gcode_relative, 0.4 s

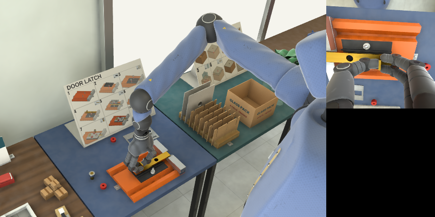R 653 -58 54, -1 0 -100, 34 94 -1, 0, tips 0 -12 158, 15 8 160, -15 9 160. Base. Camera 73 862 1283, 37 -68 -64, -85 -52 7

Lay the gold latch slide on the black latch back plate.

G91 G1 X0.1 Y-0.2 Z-3.1 A-0.5 B0.3 C0.1 S0.0
